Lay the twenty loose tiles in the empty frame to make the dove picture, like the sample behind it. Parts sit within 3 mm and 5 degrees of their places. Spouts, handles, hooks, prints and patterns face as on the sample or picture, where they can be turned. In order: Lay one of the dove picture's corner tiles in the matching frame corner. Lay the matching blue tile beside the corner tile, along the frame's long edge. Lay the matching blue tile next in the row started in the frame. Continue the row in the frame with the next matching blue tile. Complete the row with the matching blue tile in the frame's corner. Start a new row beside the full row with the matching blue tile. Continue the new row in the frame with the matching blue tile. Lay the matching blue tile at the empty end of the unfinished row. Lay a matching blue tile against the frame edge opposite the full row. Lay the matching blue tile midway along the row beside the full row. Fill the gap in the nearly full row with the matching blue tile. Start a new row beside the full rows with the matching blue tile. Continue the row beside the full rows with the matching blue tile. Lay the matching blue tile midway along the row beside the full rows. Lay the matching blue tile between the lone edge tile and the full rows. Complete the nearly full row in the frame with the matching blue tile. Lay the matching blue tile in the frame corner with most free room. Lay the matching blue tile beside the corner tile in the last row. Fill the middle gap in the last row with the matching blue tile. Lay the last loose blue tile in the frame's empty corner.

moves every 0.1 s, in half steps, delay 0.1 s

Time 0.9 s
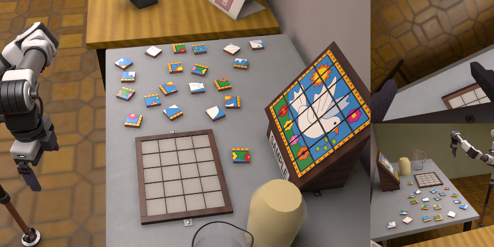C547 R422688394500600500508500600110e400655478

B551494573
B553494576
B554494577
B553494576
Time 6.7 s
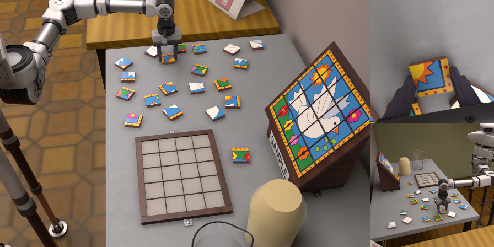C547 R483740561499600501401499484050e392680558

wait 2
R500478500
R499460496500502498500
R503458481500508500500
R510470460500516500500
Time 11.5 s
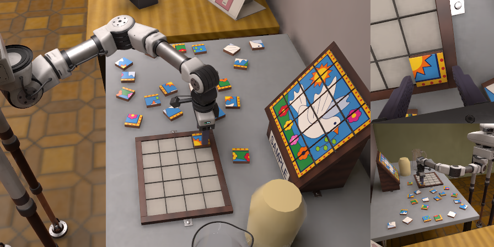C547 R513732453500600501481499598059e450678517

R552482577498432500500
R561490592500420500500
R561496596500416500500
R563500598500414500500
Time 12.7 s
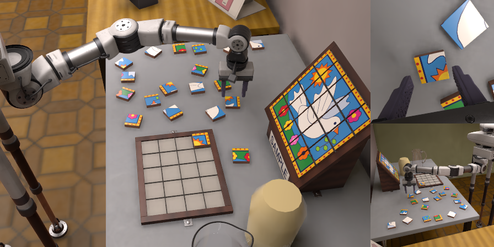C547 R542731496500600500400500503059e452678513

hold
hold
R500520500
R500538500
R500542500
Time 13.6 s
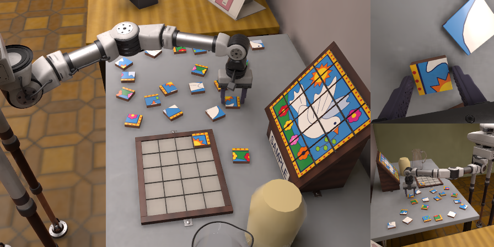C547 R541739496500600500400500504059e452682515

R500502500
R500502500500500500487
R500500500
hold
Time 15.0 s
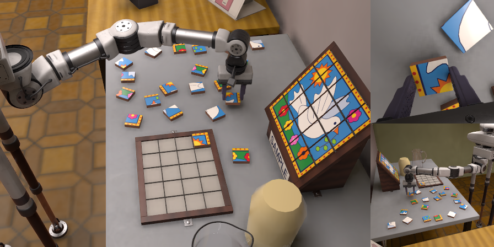C547 R540732494500600500400500504050e452678515

R461480419500494502500
R453484404500492502500
R450490398500492500500
R452496396498492500500
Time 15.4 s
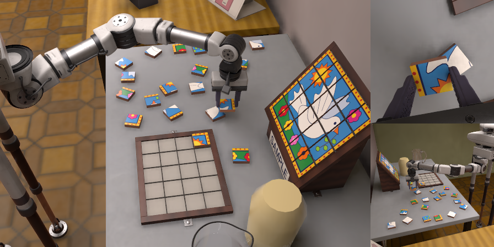C547 R533729479500600501400500499050e450675516

R452498396498492500500
R450502396498492502500
R450504398500492502500
R455506406500492500500
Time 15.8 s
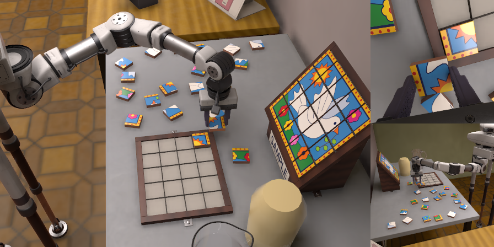C547 R522728457500600500400500493050e451673514

R461510415500492500500
R470512438
R482512460498498500500
R491508483498498500500
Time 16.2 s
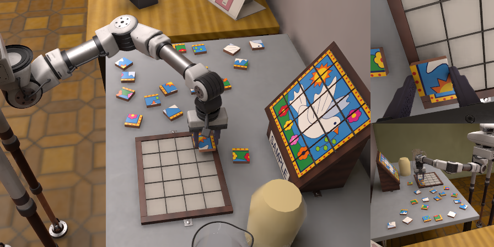C547 R514730439500600501401500488050e454672508

hold
R500500500
hold
hold
R500512500
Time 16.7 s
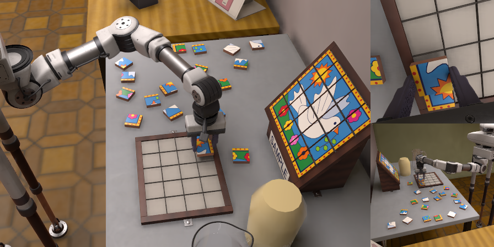C547 R513731437500600500401500487050e454672507

R500522500
R500526500
R500520500
R500514500
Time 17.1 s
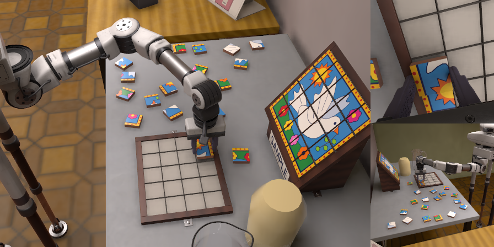C547 R513735437500600500401500487050e455674507

R500508500502500500510
R500504500502500500509
hold
hold
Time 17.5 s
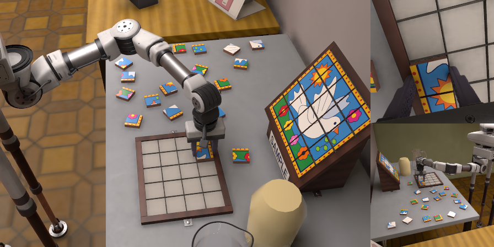C547 R513737437500600501401500487050e455675507

hold
hold
hold
hold
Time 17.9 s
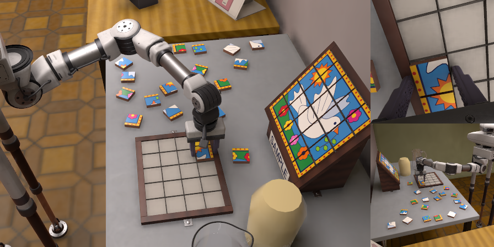C547 R513737437500600501401500487059e455675507

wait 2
R500484500
R498470502
R492466515500510500500
R483472533500522500500
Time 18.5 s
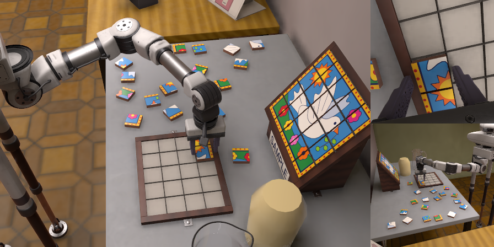C547 R513734437500600501401500487059e455673507

R469478559500540500500
R458482581500554500500
R450490595500562502500
R448496599500566502500
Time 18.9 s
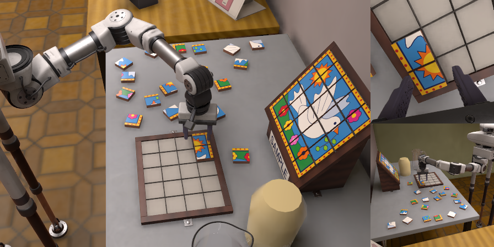C547 R507729449501600500401501514059e448671518

R449500601500566500500
R447504601500566500500
R450506595500562502500
R456508584500556502500
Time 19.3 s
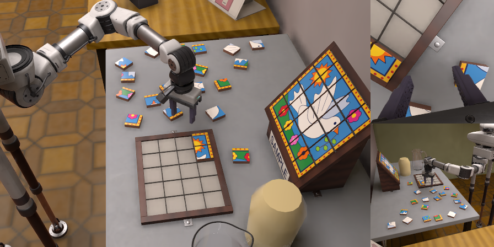C547 R496728470501600500419501559059e433674536

R469512559500542500500
R481514537502526500500
R491510518502512502500
hold
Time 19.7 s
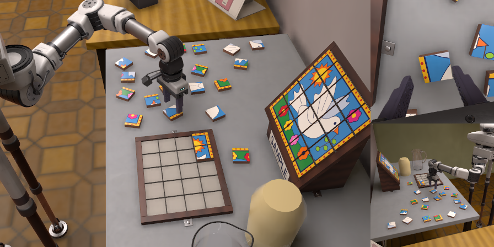C547 R489731484500600500442500582059e421677546

R500500500500500500500
hold
R500504500
R502520500
R502536502
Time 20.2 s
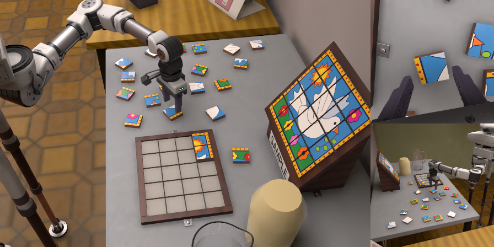C547 R488732484500600500443500582059e421678546

R500538500
R500530500
R500518500
R500508500
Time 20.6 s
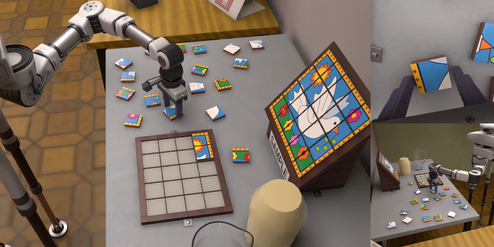C547 R489739484500600500443500582059e422681546

hold
hold
R500500500500500500487
hold
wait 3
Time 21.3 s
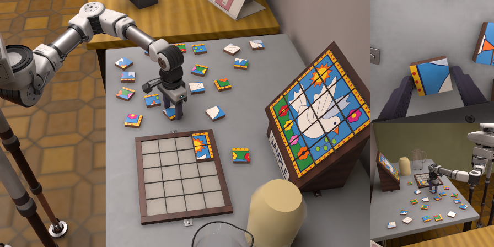C547 R489739484500600500443500582059e422681546

hold
hold
hold
R500480500
R502460498
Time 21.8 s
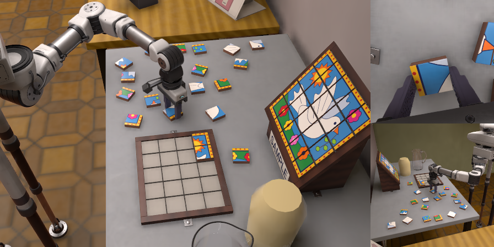C547 R488739484500600500443500582050e422681546

R505456483500492500500
R515464463500482500500
R527474437500468500500
R538480415500456500500
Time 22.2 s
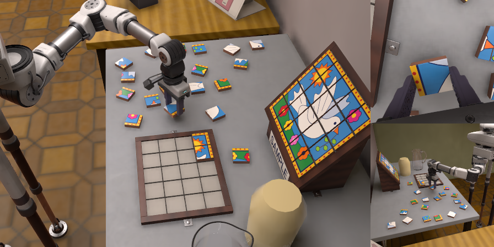C547 R491731479500600500436500576050e424677544

R543484400500450500500
R545490394498448500500
R547496394498446500500
R547498394500444498500
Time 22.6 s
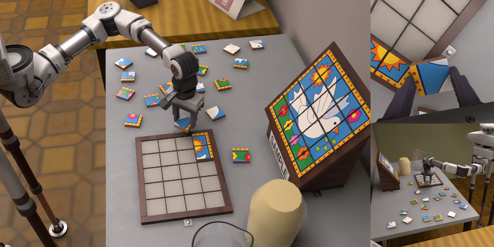C547 R500728458499600500412499548050e439672530

R547502394500446498500
R545504394500446498500
R544506402498450500500
R539508413500456500500
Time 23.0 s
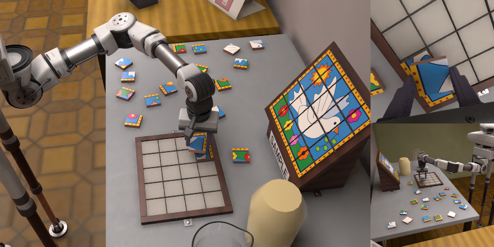C547 R509729435500600500400500510050e453671510

R529512437500466498500
R518512461500478498500
R508508485
R501504496
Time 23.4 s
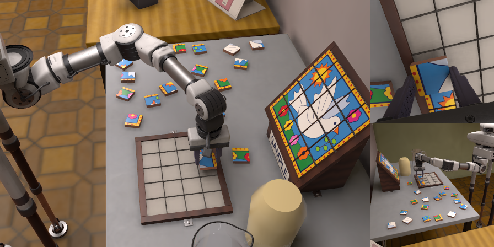C547 R515731423500600500401500488050e459672496

hold
hold
R500510500500498500500
R500522500
R500526500
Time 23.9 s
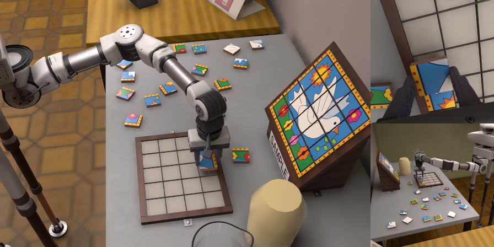C547 R515732423500600500401500487050e459673495

R500522500
R500516500
R500510500500500500510
R500504500500500500509
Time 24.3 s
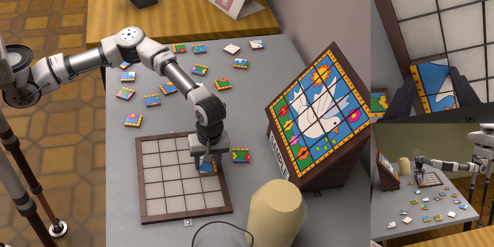C547 R515737423500600500401500487050e459675495

hold
hold
hold
hold
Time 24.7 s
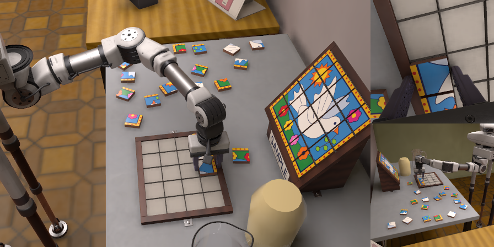C547 R515737423500600500401500487059e459675495

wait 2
R500484500
R498470502500502500500
R491468518502508500500
R477476536502516500500
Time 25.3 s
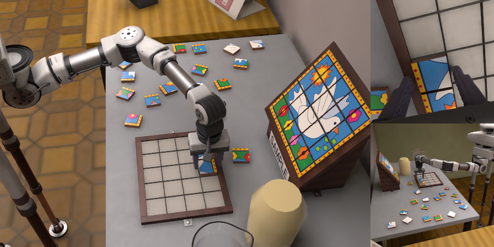C547 R515734423500600500401500487059e459673496

R459482565500528500500
R445484587500538500500
R435486603500544502500e444500608
R429490608500548502500
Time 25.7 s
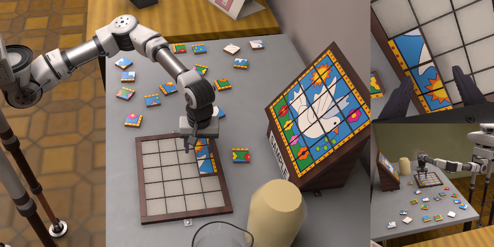C547 R505729439501600501401501511059e450670515

R430492610500548502500
R430494612500548502500
R428496612500548502500
R428498612500548502500
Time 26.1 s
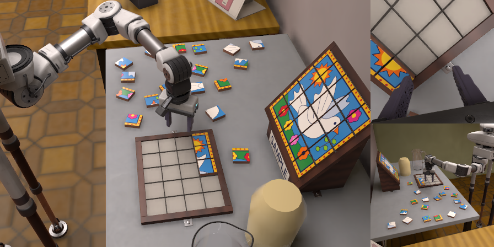C547 R492727459501600500409500540059e437671531

R428500610500548502500
R430502610500550502500
R430502610500550500500
R430502612502548500500
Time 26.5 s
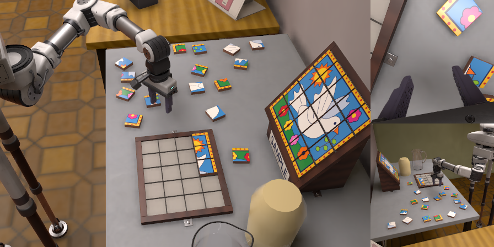C547 R477727482500600500429500570059e415675549

R430504612502548502500
R430506610500548502500
R430508610500548502500e374520521
R430508610500548502500e374494507
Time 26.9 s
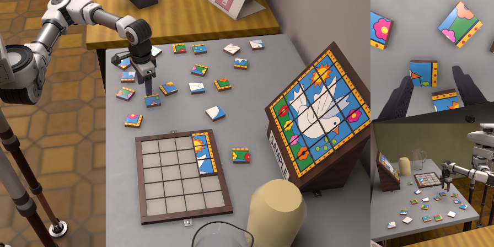C547 R463728506501600500458500591059e389682558

R434508601500544502500e387496499
R443510588500540500500
R459512565502530500500
R474512542502520502500
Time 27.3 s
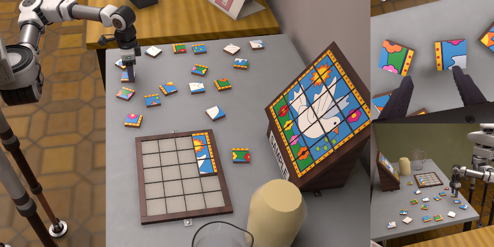C547 R449729528500600499489501599059e364683559

R489506520
R497502507500502500500
hold
hold
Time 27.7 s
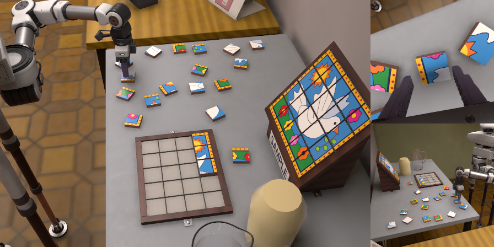C547 R445731533500600500498500600059e359685559

R502520502
R503538504500502500500
R503540504
R500530500
